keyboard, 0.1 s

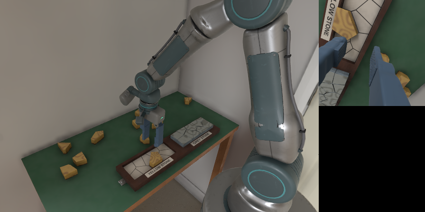R -21 560 625, -3 100 3, -79 -4 62, 47. Base. Camera 643, 3 55 83, 100 -5 0

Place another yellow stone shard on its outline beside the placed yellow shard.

> a12 f2 w26 i1 q7 j2
